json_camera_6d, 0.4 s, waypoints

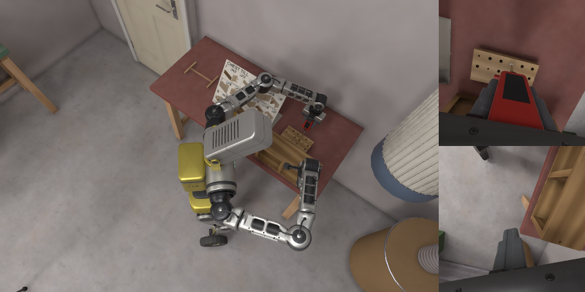R 371 171 1352, 2 44 90, 15 -89 43, 0. L 494 -125 1599, 2 44 90, 78 55 -29, 42. Base. Camera 1580, -2 -43 -90
{"right": {"position": [0.371, 0.171, 1.352], "rotation": [-0.988, -0.129, 0.079, 0.150, -0.891, 0.429], "gripper": 0.000}, "left": {"position": [0.494, -0.125, 1.599], "rotation": [0.621, -0.709, 0.334, 0.784, 0.551, -0.286], "gripper": 0.042}, "base": [0.000, 0.000, 0.000]}

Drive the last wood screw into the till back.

{"right": {"position": [0.371, 0.171, 1.352], "rotation": [-0.989, -0.129, 0.079, 0.150, -0.891, 0.429], "gripper": 0.000}, "left": {"position": [0.495, -0.121, 1.602], "rotation": [0.622, -0.708, 0.335, 0.783, 0.555, -0.281], "gripper": 0.032}, "base": [0.000, 0.000, 0.000]}
